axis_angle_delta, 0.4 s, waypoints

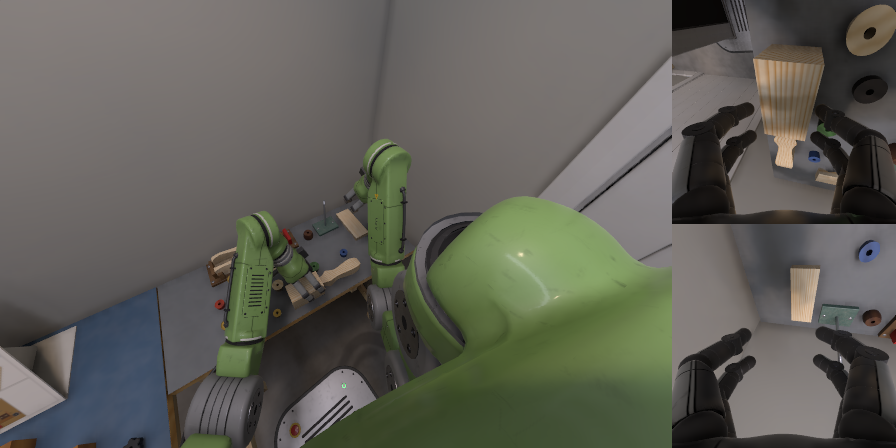R 456 -420 188, 44 -26 -86, 12 97 -23, 71, tips 19 -44 146, 18 43 146, -18 44 146, -18 -44 146. L 372 -155 63, -21 -29 -93, 98 -11 -19, 68, tips 18 42 147, 18 -41 147, -18 -41 147, -18 41 147. Base. Camera 95 -47 673, 52 -38 -77, -59 -81 0

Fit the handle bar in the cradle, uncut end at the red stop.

right position: 0.0 0.0 0.0; gripper: 7.2; thumb: 0.0 0.0 0.0; index: 0.0 0.0 0.0; middle: 0.0 0.0 0.0; ring: 0.0 0.0 0.0
left position: 0.0 -0.1 -1.9; rotation: -0.57 -0.83 0.00 0.4; gripper: 6.7; thumb: 0.0 -0.1 0.0; index: 0.0 0.0 0.0; middle: 0.0 0.0 0.0; ring: 0.0 0.0 0.0
